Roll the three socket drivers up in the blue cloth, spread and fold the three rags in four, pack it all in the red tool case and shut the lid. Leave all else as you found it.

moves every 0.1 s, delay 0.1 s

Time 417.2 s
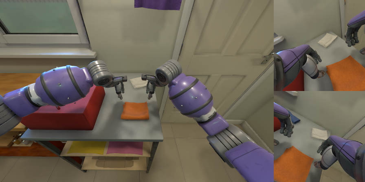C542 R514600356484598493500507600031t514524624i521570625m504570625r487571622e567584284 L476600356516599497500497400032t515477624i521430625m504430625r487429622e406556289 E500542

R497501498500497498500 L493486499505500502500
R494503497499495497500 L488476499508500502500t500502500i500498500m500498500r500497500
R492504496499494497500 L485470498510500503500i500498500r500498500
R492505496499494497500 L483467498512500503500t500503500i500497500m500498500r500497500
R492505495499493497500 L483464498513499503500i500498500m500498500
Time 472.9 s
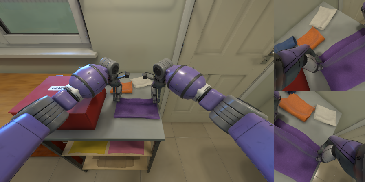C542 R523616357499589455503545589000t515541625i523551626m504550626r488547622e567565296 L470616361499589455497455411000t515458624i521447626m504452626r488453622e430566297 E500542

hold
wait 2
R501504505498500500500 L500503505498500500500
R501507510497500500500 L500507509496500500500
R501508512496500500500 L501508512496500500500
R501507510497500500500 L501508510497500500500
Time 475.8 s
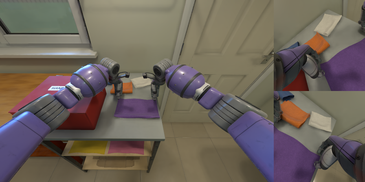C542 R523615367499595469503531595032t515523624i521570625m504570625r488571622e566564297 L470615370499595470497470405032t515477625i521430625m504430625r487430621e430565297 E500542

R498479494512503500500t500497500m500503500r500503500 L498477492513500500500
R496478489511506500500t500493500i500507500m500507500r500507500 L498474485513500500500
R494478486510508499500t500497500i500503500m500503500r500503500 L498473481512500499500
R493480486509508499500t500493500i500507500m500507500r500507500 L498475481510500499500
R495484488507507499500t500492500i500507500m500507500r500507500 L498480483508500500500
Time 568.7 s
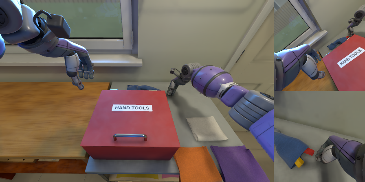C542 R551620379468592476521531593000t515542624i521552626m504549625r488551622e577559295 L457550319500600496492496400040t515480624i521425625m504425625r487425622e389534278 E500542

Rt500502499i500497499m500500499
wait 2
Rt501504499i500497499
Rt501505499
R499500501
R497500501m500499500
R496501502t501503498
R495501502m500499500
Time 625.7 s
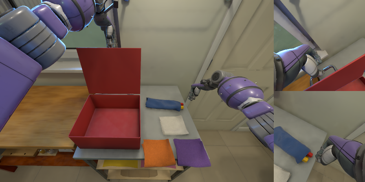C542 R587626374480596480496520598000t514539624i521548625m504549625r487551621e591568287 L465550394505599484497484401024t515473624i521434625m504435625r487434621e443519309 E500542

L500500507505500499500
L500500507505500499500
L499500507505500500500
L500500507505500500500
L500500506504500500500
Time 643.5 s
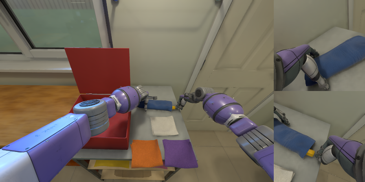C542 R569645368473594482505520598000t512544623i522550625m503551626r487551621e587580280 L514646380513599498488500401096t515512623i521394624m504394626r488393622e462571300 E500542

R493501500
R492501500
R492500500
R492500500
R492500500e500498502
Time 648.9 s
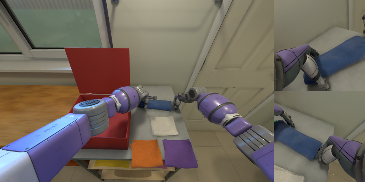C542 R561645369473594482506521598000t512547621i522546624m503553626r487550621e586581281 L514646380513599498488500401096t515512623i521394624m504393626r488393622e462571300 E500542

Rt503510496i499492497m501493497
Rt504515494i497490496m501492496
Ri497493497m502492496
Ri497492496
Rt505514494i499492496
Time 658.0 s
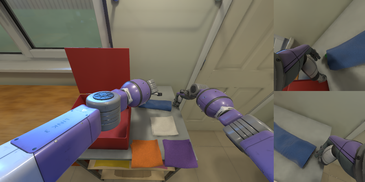C542 R566645375473594482506521598000t512546621i524549625m503552626r487550622e580578288 L496636377465593491520498402064t515492624i521414625m504413625r488412622e473564301 E500542

Lt500501500
hold
hold
R499500500 L499503501501501499500t500502500i500498500m500498500r500498500
R498500500 L499506500502502497500t500503500m500497500r500497500
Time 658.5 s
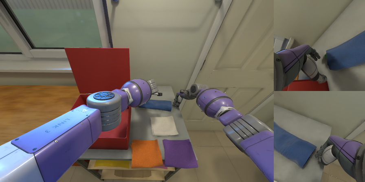C542 R566645375473594482506521598000t512546621i523549625m503552626r487550622e580578288 L496636377465593491520498402066t515494624i521412625m504413625r488412622e474564301 E500542

R496500500 L498508499503504496500t500504500i500496500m500495500r500496500
R496499501i500499500 L498509499503504495500t500502500i500498500m500498500r500498500
R496499501 L499510499502503496500t500503500i500497500m500497500r500497500
R497500501 L500510499502502497500
R497501500 L500511499t500502500
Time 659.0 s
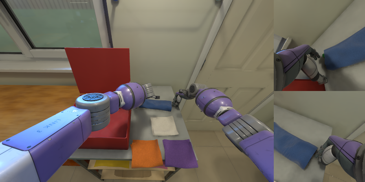C542 R564645376473594482506521598000t512546621i523548625m503552626r487550622e580578288 L496640377471596497514501401075t515498624i521408625m504408625r488407622e465567302 E500542

R497500500 L499512500
R497499500 L501510501
R498500500 L501508501
Rt501498501i499498499m500498499r500498500 L502505500
R499500500t502505499i498492497m501496498r500496500 L501502499
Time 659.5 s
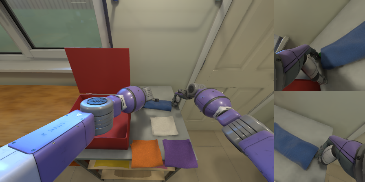C542 R563645376473594482506521598000t512546621i523548625m503552626r487550622e579578288 L496645378472596498514502401077t515499624i521407625m504407625r488407622e467569301 E500542

Rt503513495i498488495m501493496 L503500499
Rt504516493i497487494m501492496 L503500499
Rt504515494i496490496m501492496 L504500499
R500500500 L504500499i501500500
R499500501i500490495 L504500499
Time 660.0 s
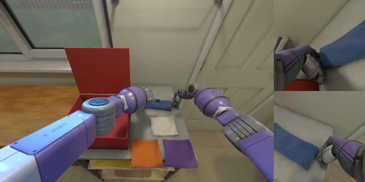C542 R563645376473594482506521598000t509548621i518544623m502552627r487547622e579578288 L497645377472596498514502401077t515499624i521407625m504407625r488407622e469569300 E500542

L505500499
Rt509515494 L505501499
Rt507511496i502497499m502493496r500504500 L505500499
Rt505503499i502502500m502495497 L505500499
Rt503496501i502505502m501497498 L504500499
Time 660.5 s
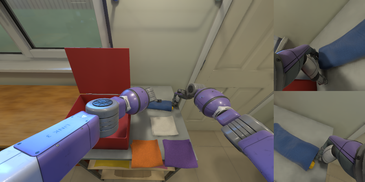C542 R563645376473594482506521598000t511549621i521544623m503553627r487548622e579578289 L499645377472596498514502401078t515500624i521406625m504407625r488407622e472569299 E500542

Rt503503499i500497499m501494497r500498500 L504500498
Rt505512495i499492496m501492496 L504500499
Rt505515493i498490495m501491495 L504500499
Rt505514494i497493496 L503500499
hold
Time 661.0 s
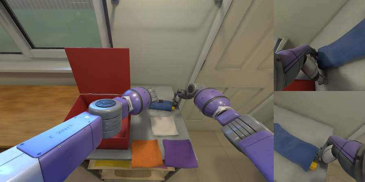C542 R563645376473594482506521598000t511549621i521541622m503553626r487547622e579578289 L501645376472596498514502401078t515500624i521406625m504407625r488407622e474569298 E500542

Ri499493496m502490495 Li500501500
hold
hold
Rt505510497i500501500m501492496r500504500
Rt504501501i500506501m500495497
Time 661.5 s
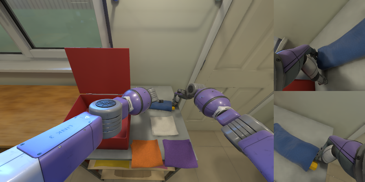C542 R563645376473594482506521598000t511549621i521539621m504553627r487547622e579578289 L502645376472596498514502401078t515500624i521407625m504407625r488407622e474569298 E500542

Rt503496503i500507502m500496498r500501500
Rt505503499i499499500m501492497r500497500
Rt506511495i499494498m502490495
Rt506514493i498491496m502489494
Ri498492496
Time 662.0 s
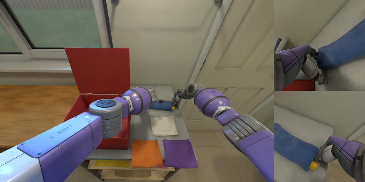C542 R563645376473594482506521598000t512550621i522542622m504554627r487547622e579578289 L501645376472596498514502401078t515500624i521407625m504407625r488407622e474569298 E500542

Ri497494497
hold
hold
Li500499500
hold
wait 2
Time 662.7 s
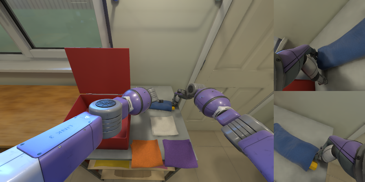C542 R563645376473594482506521598000t513550621i523541622m505554627r487547622e579578289 L502645376472596498514502401078t515500624i521406625m504407625r488407622e474569298 E500542

hold
Li500501501
Rm500489495
R503500499t504509496i497497498m500491495r500502500 Li500501500
R507499498500501500500t503501500i498504501m500494497r500503500
R510498496t503488503i499513503m500504499r500509500
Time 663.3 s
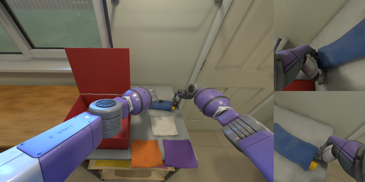C542 R563645376473594482506521598000t512550621i522542622m504554627r487548622e579578288 L502645376472596498514502401078t515500624i521407626m504407625r488407622e474569298 E500542

R510497495500502500500t503490503m500499498r500505500
R509498494t504486503i501514503m500503498r500508500
R507499493500502500500t504483503i501516503m500506499r500508500
R504500492t503482504i502516504
R502500490500501500500m500503500
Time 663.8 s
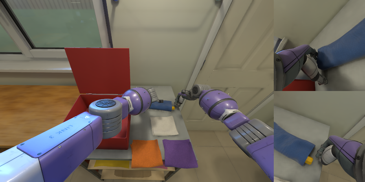C542 R568644373472594483509521597002t513540622i521555624m504560625r487559622e584579285 L501645376472596498514502401078t515500624i521407625m504407625r488407622e474569298 E500542

R501500488500502500500i500504501
R501500486i499501500
R501501485t501500500
R501501486500501500500
R500500489
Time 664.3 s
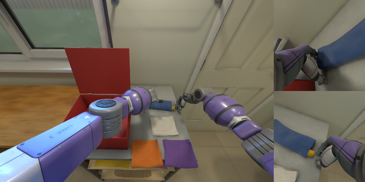C542 R568644366472595483511520597015t514532624i521562626m504561625r487562622e590581278 L501645376472596498514502401078t515500624i521407625m504407625r488407622e474569298 E500542

R500500492500501500500
R498501496
R497501499
R496500501
R495500501
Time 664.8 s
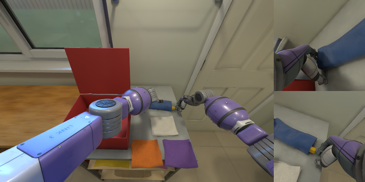C542 R567645363472595484512520597015t515532624i521562626m504561625r487562622e592582275 L501645376472596498514502401078t515500624i521407625m504407625r488407622e474569298 E500542

R495500501
R495500501
R495500501
R494500501
R494500501 Li501500500
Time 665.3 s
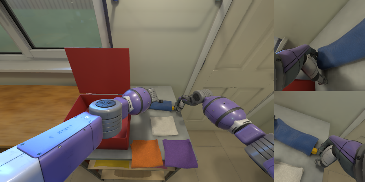C542 R565645364472595484512520597014t515532624i521561626m504561625r487562622e591582275 L501645376472596498514502401078t515500624i520406625m504407625r488407622e474569298 E500542

R495500501
R495500501
Li502502500
Ri500501500 Li502503500
R498500500
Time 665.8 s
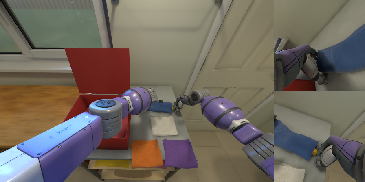C542 R564645364472595484512520597014t515532624i521560625m504561625r487562622e590582276 L501645376472596498514502401079t515500624i521405625m504407625r488407622e474569298 E500542

Li501503501
Li501503501
hold
Ri501502500
hold
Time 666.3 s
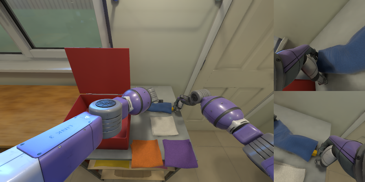C542 R563645364472595484512520597014t515532624i521560625m504561625r487562622e590582276 L501645376472596498514502401078t515500624i521407625m504407625r488407622e474569298 E500542

hold
Ri500502501
hold
Ri500502501
hold
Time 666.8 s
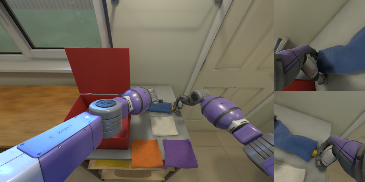C542 R563645364472595484512520597014t515532624i521561625m504561625r487562622e590582276 L501645376472596498514502401078t515500624i521407625m504407625r488407622e474569298 E500542

Lt500501500i502501500m500499500r500499500
L500498500500501499500
L498495500t500503500i502499500m500497500r500497500
Ri501501501 L497493500500501499500
L498491500500501498500t500502500i500498501m500497500r500497500e485494507
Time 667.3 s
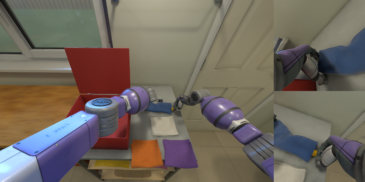C542 R563645364472595484512520597015t515532624i521562626m504561625r487562622e590582276 L501644376473596498514502401081t515502624i522406625m504405625r488405622e471569299 E500542

Ri501500500 L499489501t500502500i500497500m500497500r500497500e486492508
L501487502499502498500t500503500i499496500m500497500
L502487501499503497500t500504500i499496500m500496500r500497500
L503484503499504496500r500497500
Ri499500500 L504488503499505496500t501503500i499497500m500497500r500496500
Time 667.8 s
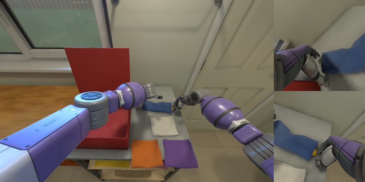C542 R563645364472595484512520597015t515532624i522562626m504561625r487562622e590583276 L501637377477597499510501401091t514506624i522400626m504400626r488400622e463566303 E500542

R500500500i499499500 L505492502499506496500t501503500i499497500m500497500r500496500
L508495501500507495500
L509498502500509493500t500502500i500498500m500497500r500498500
L512501502500511491500
L513501502499513490500t500501500r500499500
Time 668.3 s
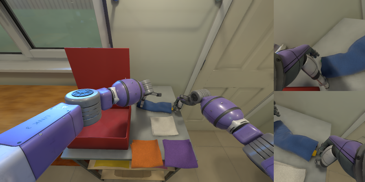C542 R563645364472595484512520597014t515532624i521561626m504561625r487562622e590582276 L505635378487599500497500400096t515510624i521397625m504396626r488396622e457564305 E500542

L514501502499513490500i500498500
L513500502499512491500t500501500m500499500r500499500
L510501501499509493500
L507501501499506495500
L503504500
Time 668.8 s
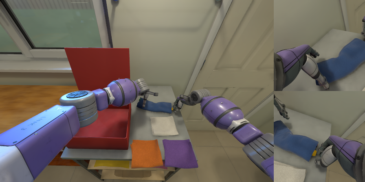C542 R563645364472595484512520597014t515532624i521561626m504561625r487562622e590582276 L512635378502600500477500403096t515511623i521397625m504395626r487394622e454566304 E500542

L501508500500501499500
L500513500
L500516500
L500517500
L500517500
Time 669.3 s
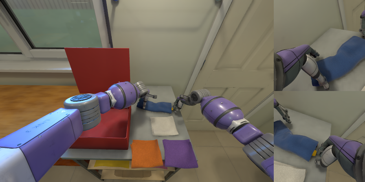C542 R563645364472595484512520597014t515532624i521561626m504561625r487562622e590582276 L513641378503600499475500403096t515511623i521397625m504395626r487394622e456568303 E500542

L500515500
L500512500
L500506500
hold
hold
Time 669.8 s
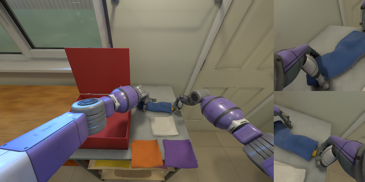C542 R563645364472595484512520597014t515532624i521561626m504561625r487562622e590582276 L513647378503600499475500403096t515511623i521397625m504395626r487394622e460571301 E500542

Lt500498501i500499500
Lt500497501r500503500
Lt500493502i500502501m500501500
Lt500499500i500501500m500502499r500501500
Lt500497501i500502501m500500499r500504500
Lt500494501i500503501m500501500
Lt500499500i500500499m500504500
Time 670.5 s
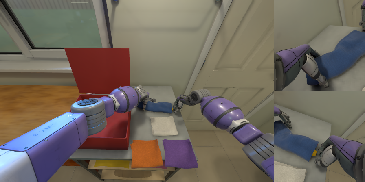C542 R563645364472595484512520597014t515532624i521561626m504561625r487562622e590582276 L513647378503600499475500403094t515506625i521400626m504396625r488399622e460571301 E500542

Lt500498501i500499500m500503501r500502500
Lt500495501i500501500m500503501r500502500
Lt500489501i500501500m500503500r500502500
Lm500503500
hold
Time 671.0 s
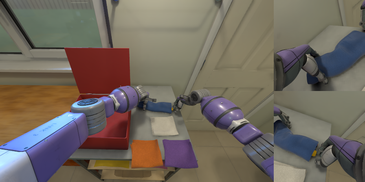C542 R563645364472595484512520597014t515532624i521561626m504561625r487562622e590582276 L513646378503600499475500403078t515497627i521406628m504401626r488402622e460571301 E500542

Li500498499m500501500r500501500
Lt500498500i500498499m500502500r500502500
Li500498499r500503500
Lt500498500i500498499m500502500
hold
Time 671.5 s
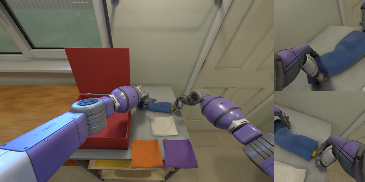C542 R563645364472595484512520597014t515532624i521561626m504561625r487562622e590582276 L513646378503600499475500403071t515493626i520409628m504403626r488404622e460571301 E500542

Lt500498500
Lm500501500r500501500
L500500499500499500500
hold
Li500497499
L500501499
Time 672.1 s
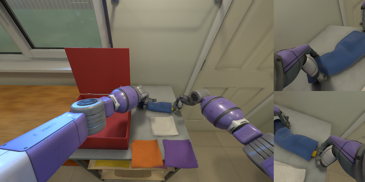C542 R563645364472595484512520597014t515532624i521561626m504561625r487562622e590582276 L513646378503600499476500403069t515491626i520410628m504405626r488405622e460571301 E500542

L500501499499499499500
hold
L500500499500499500500m500501500r500501500
hold
L499500499
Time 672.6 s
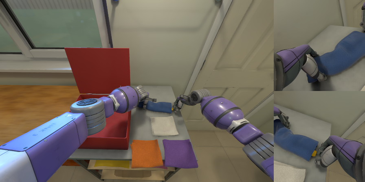C542 R563645364472595484512520597014t515532624i521561626m504561625r487562622e590582276 L513646378504600499477500403068t515491626i520411628m504405625r488405622e460571301 E500542

L499500499
L499501499500499500500
L500501499t500499499i501497498
L500500499
L500500499r500501500
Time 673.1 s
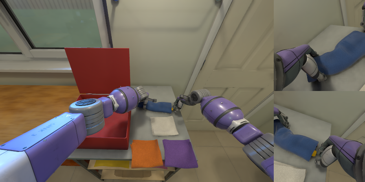C542 R563645364472595484512520597014t515532624i521561626m504561625r487562622e590582276 L512646378504600499478500402068t515491626i520410628m504405626r488406622e459571301 E500542

L500500499t500496500i500502499m500504500r500504500
Lt500495500i500504500m500505500r500506500
Li500504500m500505500
Lt500495499i500504500m500505500r500505500
Lt500495498i500505499m500505499r500505500
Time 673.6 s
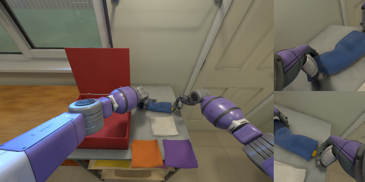C542 R563645364472595484512520597014t515532624i521561626m504561625r487562622e590582276 L512646377504600499478500402060t515486625i521412627m504410625r488411622e458572301 E500542

Lt500494498i500505499m500505499r500506500
Lt500494499i500506499m500507500r500507500
Lt500493499i500507499m500507500r500508500
Lt500493499i500507499m500507500r500507500
Lt500493499i500506499m500506499r500506500
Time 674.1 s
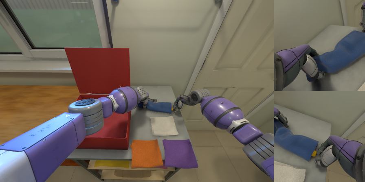C542 R563645364472595484512520597014t515532624i521561626m504561625r487562622e590582276 L512646377504600499478500402044t516478624i521420625m504419625r488419622e458572301 E500542

Lt500494500i500505500m500505500r500506500
Lt500494499i500504500m500504500r500505500
Lt500495499i500504500m500504500r500505500
Lt500495499i500504500m500504500r500505500
Lt500495500i500504500m500504500
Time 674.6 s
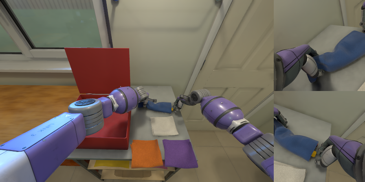C542 R563645364472595484512520597014t515532624i521561626m504561625r487562622e590582276 L513646377504600499478500402029t516471623i521428625m504426625r488427622e458572301 E500542

Lt500494499i500504500r500504500
L500501500500499500500t500493499i500504500m500503500r500504500
Lt500492498i500505499m500503499r500505499
L500501500
Li500505499m500503500
